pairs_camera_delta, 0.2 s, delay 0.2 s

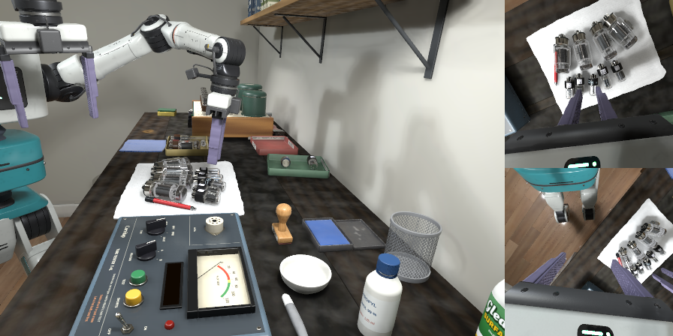R -375 -102 647, -6 90 43, 76 -23 61, 112. L -98 -29 854, -17 92 34, 9 -33 94, 33. Camera 369, 5 -94 -34

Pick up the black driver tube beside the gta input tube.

R: position x=+0 y=+0 z=+0 | L: position x=+14 y=+32 z=+20 rotation rx=-0.5 ry=+8.4 rz=+2.6 grip=-2
